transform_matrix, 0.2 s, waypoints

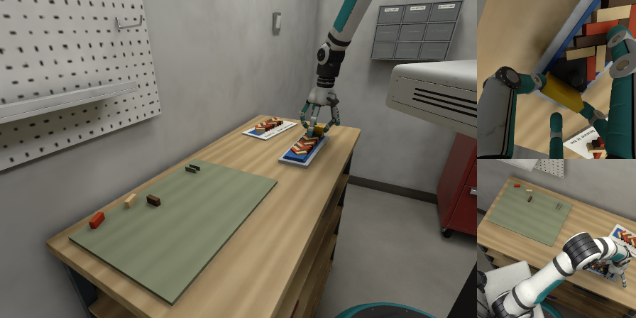R 582 121 878, 4 5 -100, 87 49 7, 54, tips 0 -35 146, 93 -30 143, 22 32 147, -18 25 144, -92 -30 143. Base. Camera -266 585 1207, 88 -16 -45, -20 -98 -3
matrix: -0.496 0.867 0.045 0.582 0.868 0.494 0.055 0.121 0.025 0.066 -0.998 0.878; gripper: 0.054; thumb: 0.000 -0.035 0.146; index: 0.093 -0.030 0.143; middle: 0.022 0.032 0.147; ring: -0.018 0.025 0.144; little: -0.092 -0.030 0.143
base: 0.000 0.000 0.000

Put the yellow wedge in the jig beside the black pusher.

matrix: -0.496 0.868 0.003 0.584 0.868 0.496 -0.002 0.123 -0.003 0.002 -1.000 0.874; gripper: 0.053; thumb: 0.000 -0.035 0.147; index: 0.090 -0.030 0.144; middle: 0.022 0.031 0.146; ring: -0.019 0.026 0.145; little: -0.090 -0.030 0.144
base: 0.001 -0.001 0.000
